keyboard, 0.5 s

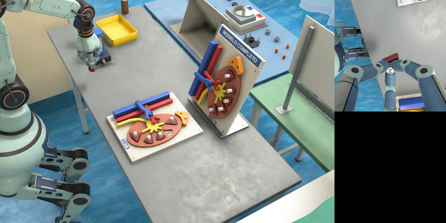R -312 981 1195, -1 100 1, 98 1 -21, 7, tips 0 -11 146, 10 5 146, -11 6 146. Base. Camera 1104, 0 73 68, 100 0 0

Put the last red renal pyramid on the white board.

> d82 r7 s90 k1 q34 x7
